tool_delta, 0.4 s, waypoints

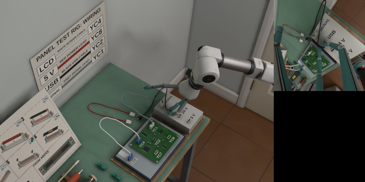R 138 1356 1002, -42 91 7, 78 40 -48, 90, tips 0 -132 182, 11 6 200, -9 5 199. Base. Camera 1437, 0 78 63, 100 0 0

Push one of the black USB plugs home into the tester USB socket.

R500498497500500500484t500501500i492498496m505500498
